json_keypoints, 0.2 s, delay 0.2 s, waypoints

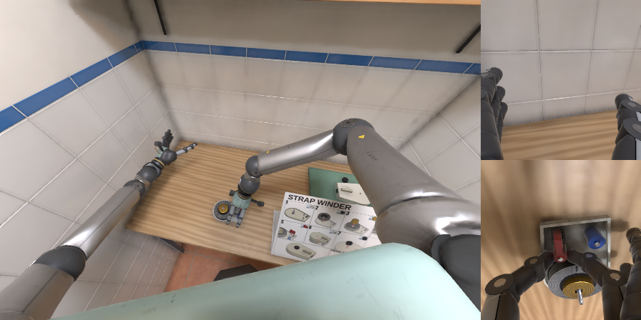R 439 -55 29, 5 21 -98, -92 39 4, 13, tips 0 -17 144, 23 80 144, 0 14 147, -23 80 144. L 763 172 204, 82 -58 3, -58 -82 -6, 126, tips 0 76 145, 23 -74 147, 0 -74 147, -23 -74 147. Camera 131 -13 766, 62 -11 -77, -18 -98 0
{"right": {"points": [433.4, -79.5, 145.9, 454.5, -61.2, 28.0, 424.3, -48.4, 29.2], "thumb": [0.0, -16.7, 144.4], "index": [23.0, 80.5, 144.1], "middle": [0.0, 13.8, 146.9], "ring": [-23.0, 80.2, 144.1]}, "left": {"points": [665.6, 241.9, 200.9, 721.3, 112.9, 200.0, 805.6, 232.0, 208.3], "thumb": [0.0, 75.7, 144.9], "index": [23.0, -74.0, 146.6], "middle": [0.0, -74.0, 146.6], "ring": [-23.0, -74.0, 146.6]}}

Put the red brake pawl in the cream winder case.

{"right": {"points": [432.9, -78.8, 154.9, 457.3, -61.7, 37.1, 421.3, -46.6, 38.3], "thumb": [0.0, -21.2, 144.5], "index": [23.0, 80.4, 144.2], "middle": [0.0, 17.7, 147.0], "ring": [-23.0, 79.8, 144.3]}, "left": {"points": [665.6, 242.7, 200.9, 721.5, 113.8, 199.9, 805.6, 232.9, 208.3], "thumb": [0.0, 75.8, 144.9], "index": [23.0, -74.1, 146.5], "middle": [0.0, -74.1, 146.5], "ring": [-23.0, -74.1, 146.5]}}
